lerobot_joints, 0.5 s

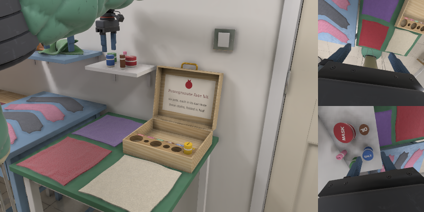R joints 104 7 -106 76 -73 79 -25, 850 159 1138, -1 0 -100, -100 -1 1, 55. L joints 96 51 -86 132 -83 94 -99, 567 159 1183, 0 0 -100, 1 -100 0, 110. Torso joints 769. Base. Camera -117 -612 1337, 82 44 -37, 47 -88 1
{"right_j1.pos": 103.6, "right_j2.pos": 7.4, "right_j3.pos": -106.5, "right_j4.pos": 76.1, "right_j5.pos": -73.2, "right_j6.pos": 79.4, "right_j7.pos": -25.4, "right_grip.pos": 50, "left_j1.pos": 95.5, "left_j2.pos": 51.1, "left_j3.pos": -85.7, "left_j4.pos": 131.7, "left_j5.pos": -82.6, "left_j6.pos": 94.2, "left_j7.pos": -98.5, "left_grip.pos": 100, "t1.pos": 769.5, "forward.pos": 0.0, "left.pos": 0.0, "turn_left.pos": 0.0}

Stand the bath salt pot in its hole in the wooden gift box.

{"right_j1.pos": 103.1, "right_j2.pos": 6.3, "right_j3.pos": -106.5, "right_j4.pos": 73.9, "right_j5.pos": -73.7, "right_j6.pos": 79.2, "right_j7.pos": -26.3, "right_grip.pos": 50, "left_j1.pos": 95.5, "left_j2.pos": 51.1, "left_j3.pos": -85.7, "left_j4.pos": 131.8, "left_j5.pos": -82.6, "left_j6.pos": 94.2, "left_j7.pos": -98.4, "left_grip.pos": 100, "t1.pos": 769.5, "forward.pos": 0.0, "left.pos": 0.0, "turn_left.pos": 0.0}
